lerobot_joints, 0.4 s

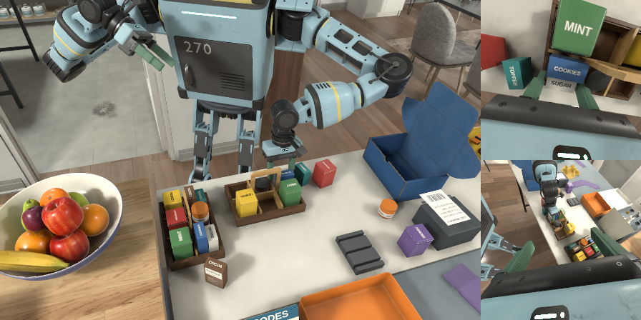R joints 73 35 -35 129 -86 78 -29, 351 -43 394, 8 81 -58, 91 18 38, 110. L joints 79 65 -97 129 -124 77 101, 334 291 58, 12 7 -99, 52 -86 1, 56. Torso joints 500. Base. Camera 1069 342 786, -71 -18 -68, -25 97 1
{"right_j1.pos": 72.6, "right_j2.pos": 35.5, "right_j3.pos": -35.4, "right_j4.pos": 128.9, "right_j5.pos": -86.2, "right_j6.pos": 78.2, "right_j7.pos": -28.9, "right_grip.pos": 100, "left_j1.pos": 78.8, "left_j2.pos": 64.7, "left_j3.pos": -96.6, "left_j4.pos": 129.1, "left_j5.pos": -123.9, "left_j6.pos": 76.6, "left_j7.pos": 101.4, "left_grip.pos": 51, "t1.pos": 500.2, "forward.pos": 0.0, "left.pos": 0.0, "turn_left.pos": 0.0}

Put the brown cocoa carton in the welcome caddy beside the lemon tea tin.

{"right_j1.pos": 72.6, "right_j2.pos": 35.5, "right_j3.pos": -35.4, "right_j4.pos": 129.0, "right_j5.pos": -86.2, "right_j6.pos": 78.2, "right_j7.pos": -28.8, "right_grip.pos": 100, "left_j1.pos": 79.1, "left_j2.pos": 65.2, "left_j3.pos": -96.2, "left_j4.pos": 129.7, "left_j5.pos": -123.4, "left_j6.pos": 76.9, "left_j7.pos": 101.4, "left_grip.pos": 57, "t1.pos": 500.2, "forward.pos": 0.0, "left.pos": -0.1, "turn_left.pos": 0.0}
